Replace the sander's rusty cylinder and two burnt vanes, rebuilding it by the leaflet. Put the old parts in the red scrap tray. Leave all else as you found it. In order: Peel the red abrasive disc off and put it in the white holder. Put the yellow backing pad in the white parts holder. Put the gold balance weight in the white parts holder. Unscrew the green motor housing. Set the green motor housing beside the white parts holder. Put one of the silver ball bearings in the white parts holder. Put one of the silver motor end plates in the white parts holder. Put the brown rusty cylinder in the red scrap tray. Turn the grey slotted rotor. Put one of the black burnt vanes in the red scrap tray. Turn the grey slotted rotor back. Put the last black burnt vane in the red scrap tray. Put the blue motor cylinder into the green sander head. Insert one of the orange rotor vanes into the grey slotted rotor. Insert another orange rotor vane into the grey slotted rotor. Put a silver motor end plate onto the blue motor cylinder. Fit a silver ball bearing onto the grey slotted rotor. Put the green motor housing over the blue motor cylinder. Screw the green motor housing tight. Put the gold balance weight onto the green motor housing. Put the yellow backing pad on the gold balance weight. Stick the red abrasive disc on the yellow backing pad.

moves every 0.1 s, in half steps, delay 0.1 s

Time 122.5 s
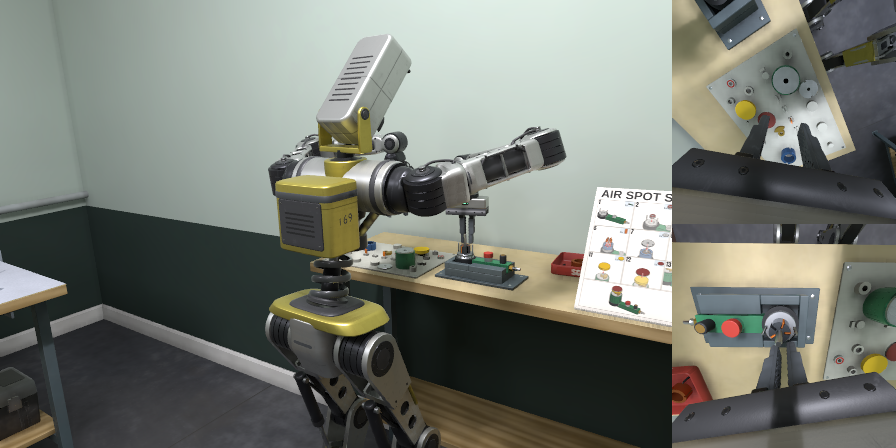C514 R586615636500600500410500544010e614544572 L540599666500600500401500486041e478551702

R500508500e500498500
Re501502498
hold
hold
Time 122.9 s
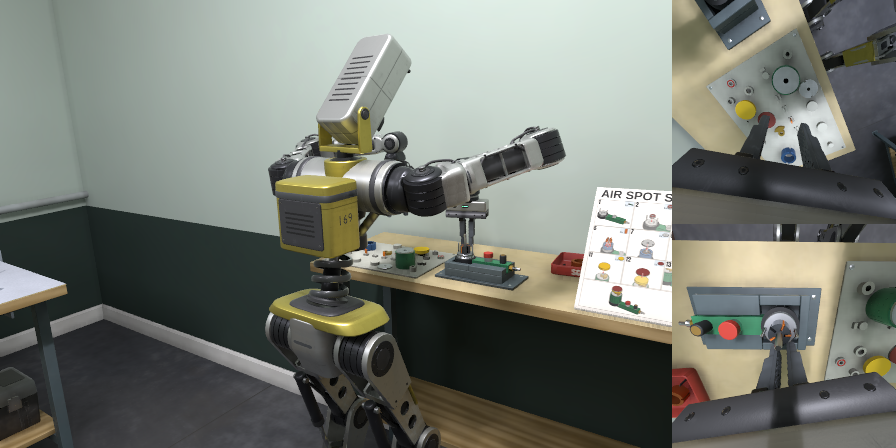C514 R586617636500600500410500544010e614543573 L540599666500600500401500486041e478551702

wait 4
R500500500500500500497
hold
R500500500500500500497
hold
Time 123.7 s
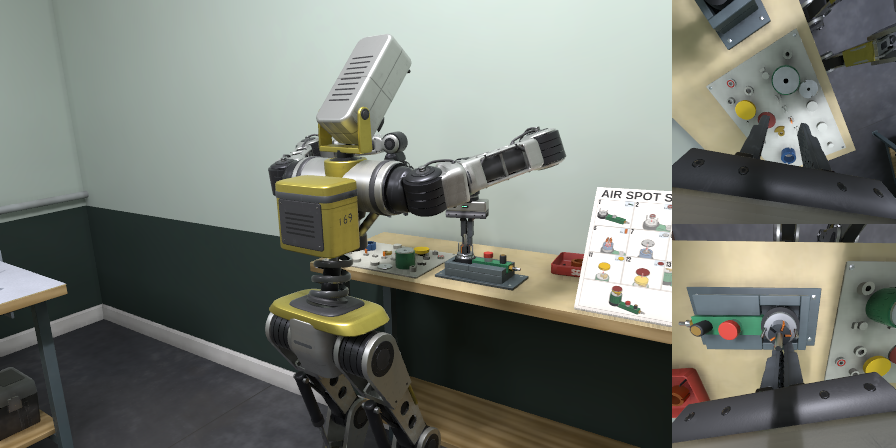C514 R586617636500600500410500544003e614544572 L540599666500600500401500486041e478551702

hold
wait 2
R500500500500500500507
hold
hold
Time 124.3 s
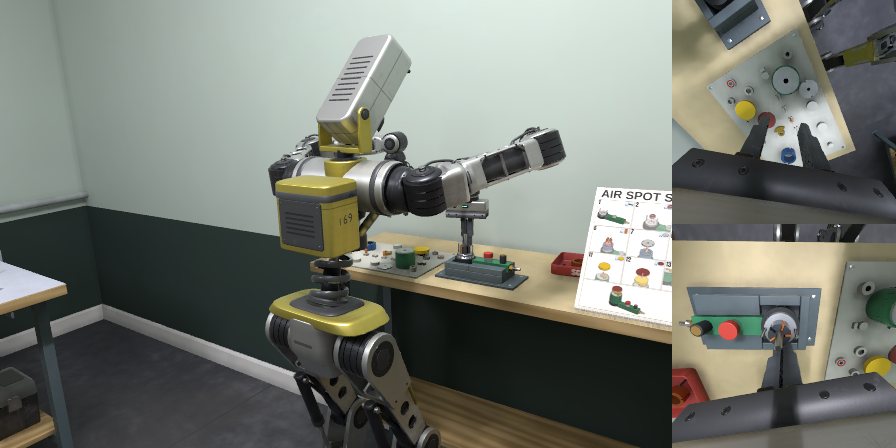C514 R586617636500600500410500544001e614544572 L540599666500600500401500486041e478551702

hold
hold
R500482500 L492508517500494500517
R500462500 L483516537500486500500
R499450502 L471526561500478500500e443510510
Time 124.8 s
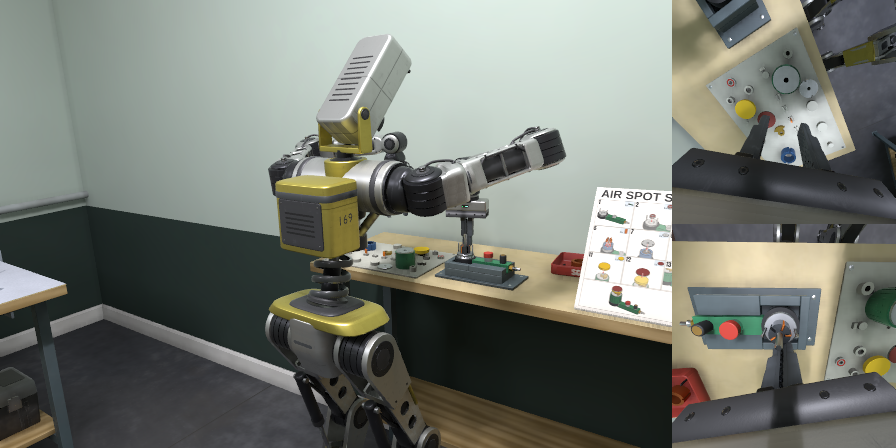C514 R586616636500600500410500544002e614543572 L540600668500600500401500484042e477552702

R500446500 L461534579500470500500
R503444500 L454538594500464500500
R507446501499496502500 L452542600500462500500
R527462499499486502500 L451542602500462500500
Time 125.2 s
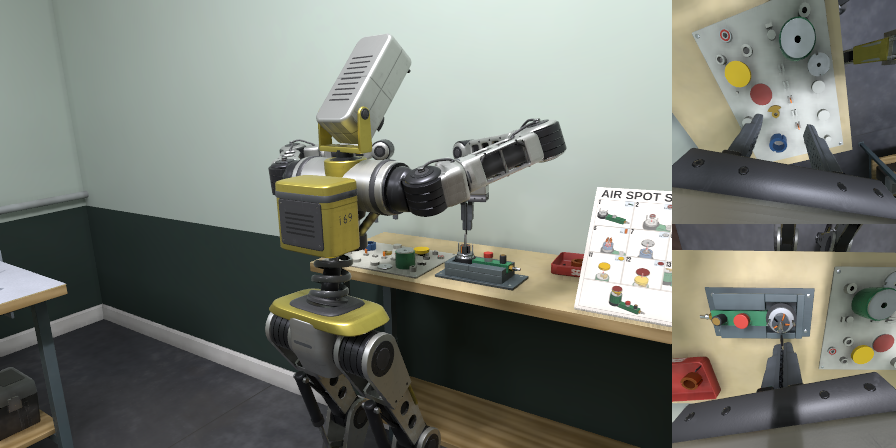C514 R586604636500600500410500544002e613538570 L531607685500600500407500462058e462555704

R553484494500474500500 L453544596500464500500
R583508490500458500500e510514472 L465554572502472501500
R605524488500446500500 L479562545502482501500
R615532488501442498500 L492556522
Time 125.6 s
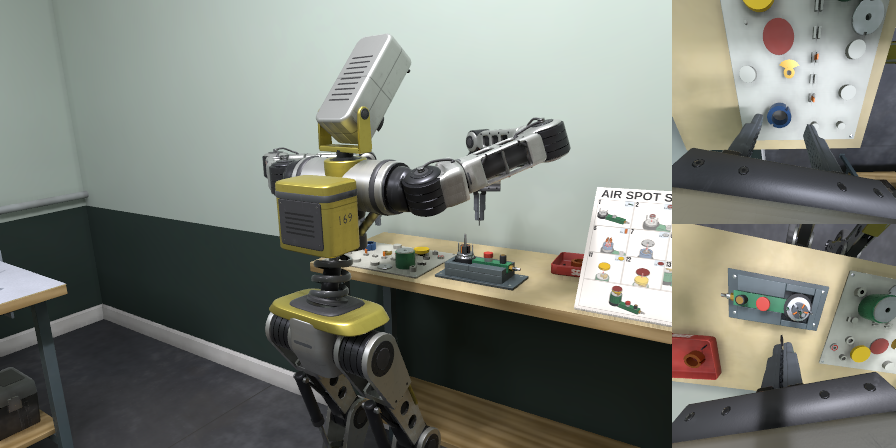C514 R597599635499600500403499525002e614539566 L521618705500600499420500440058e449560703

R618534488500440497500 L498542506
R618532488500438497500 L501522498
R618532488501438498500e504524501 L501506498
R618532488501438498500e501522511 Le500492497
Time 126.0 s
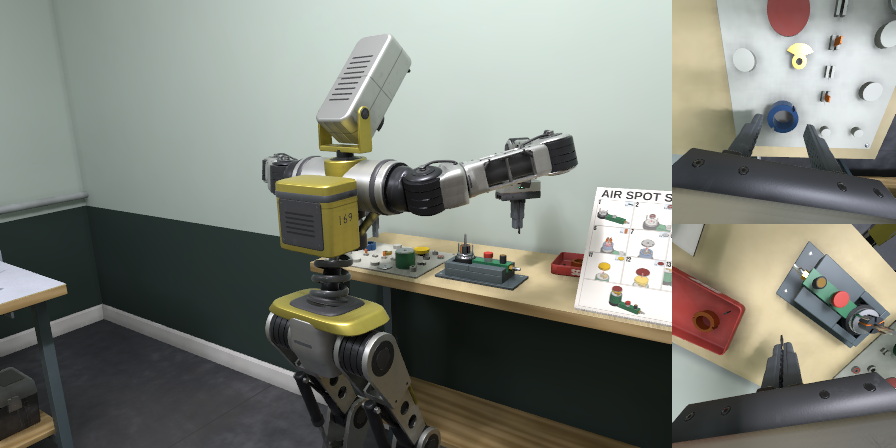C514 R623606633499600499402499480002e616546562 L520627707500600500422499437058e449564703

R615532488501440498500e501526524
R598540490501450498500e500528531
R575548494500462497500
R540546499500478497500
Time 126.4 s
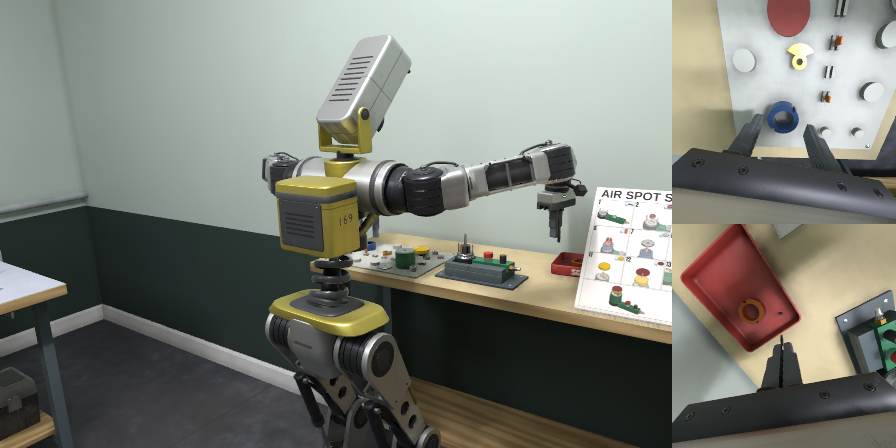C514 R648614630499600500419499441002e616552566 L520627707500600500422500437058e449563703

R512538502
R500522503501498498500
hold
hold
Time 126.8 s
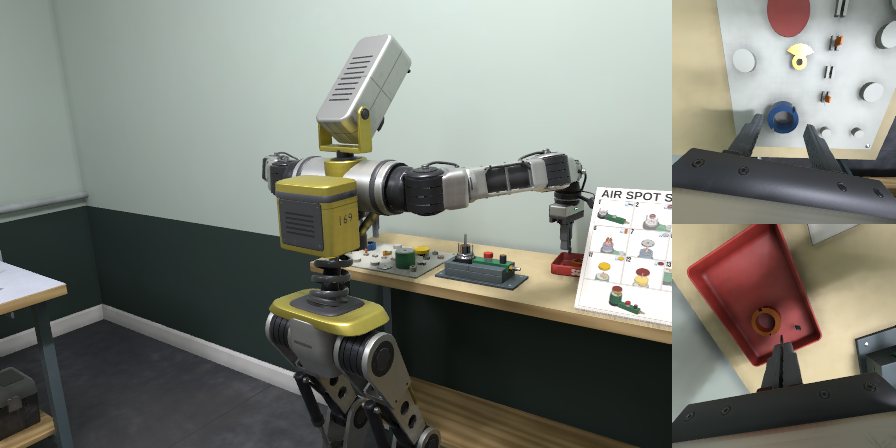C514 R653622630500600500426500433002e616557569 L520627707500600500422500437058e449563703

R500500500
hold
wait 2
R499512502500500500490 L500512500
R499526502 L502526501
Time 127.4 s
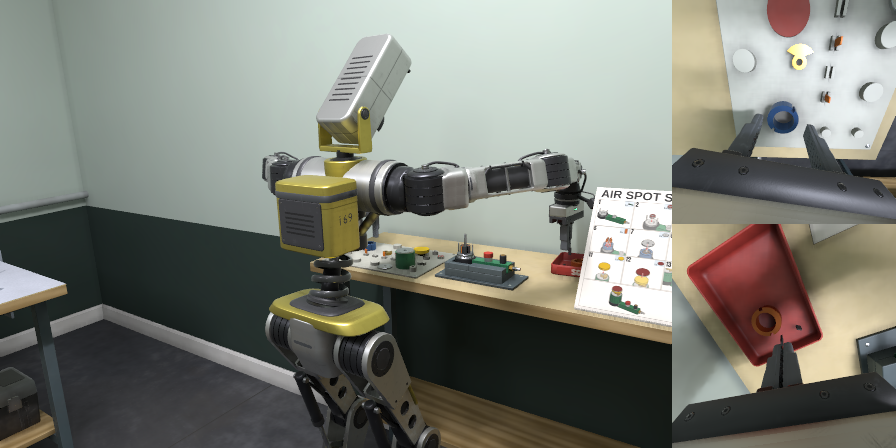C514 R653623630500600500426500433002e616557569 L520627707500600500422500437058e449563703

R499534502 L502530501
R499536502 L500526500
R497532500 L500516500
R498526499
